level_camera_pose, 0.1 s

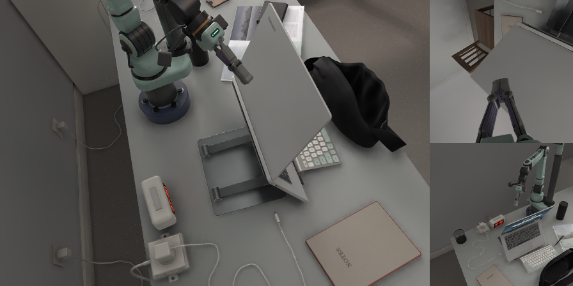R -13 443 412, 58 68 -45, -44 73 52, 0. Camera 855, -12 85 52, 99 15 0
R497611353558568455456573552000

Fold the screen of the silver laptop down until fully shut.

R503609358572555457457583535000
